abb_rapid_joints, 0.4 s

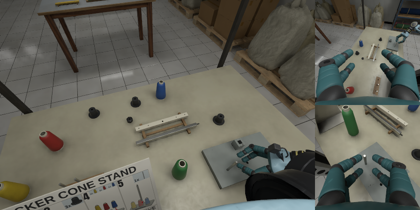R joints -51 3 59 129 89 -95 4, 187 -363 106, 44 55 -71, 78 -62 0, 21, tips 19 -19 131, 19 18 130, -19 19 130, -19 -19 130. L joints 42 54 3 120 -68 88 -108, 408 182 473, 29 -82 -49, -95 -31 -3, 62, tips 19 39 131, 19 -39 131, -19 -39 131, -19 39 131. Torso joints 763. Base. Camera 122 -26 638, 59 -22 -78, -35 -94 0
T_ROB_R: MoveAbsJ [-51.0,3.3,59.3,128.9,88.7,-95.1,3.9], vmax, fine, tool0;
T_ROB_R: g_MoveTo 21.0;
T_ROB_R: Set_thumb [18.6,-19.1,130.7];
T_ROB_R: Set_index [18.6,18.1,130.4];
T_ROB_R: Set_middle [-18.6,18.9,130.4];
T_ROB_R: Set_ring [-18.6,-18.8,130.3];
T_ROB_L: MoveAbsJ [41.9,54.4,3.0,120.4,-67.6,88.2,-107.9], vmax, fine, tool0;
T_ROB_L: g_MoveTo 61.9;
T_ROB_L: Set_thumb [18.6,38.8,131.3];
T_ROB_L: Set_index [18.6,-39.3,130.6];
T_ROB_L: Set_middle [-18.6,-39.3,130.6];
T_ROB_L: Set_ring [-18.6,39.3,130.7];
Set_torso [763.4];
Set_base [0.0,0.0,0.0];

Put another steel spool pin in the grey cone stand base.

T_ROB_R: MoveAbsJ [-38.4,21.9,52.5,126.6,88.5,-94.9,21.8], vmax, fine, tool0;
T_ROB_R: g_MoveTo 21.2;
T_ROB_R: Set_thumb [18.6,-18.8,131.6];
T_ROB_R: Set_index [18.6,18.7,131.4];
T_ROB_R: Set_middle [-18.6,19.4,131.5];
T_ROB_R: Set_ring [-18.6,-19.5,131.4];
T_ROB_L: g_MoveTo 62.1;
T_ROB_L: Set_thumb [18.6,38.9,131.2];
T_ROB_L: Set_index [18.6,-40.0,131.4];
T_ROB_L: Set_middle [-18.6,-40.0,131.4];
T_ROB_L: Set_ring [-18.6,40.0,131.4];
Set_base [-0.2,-0.1,0.0];
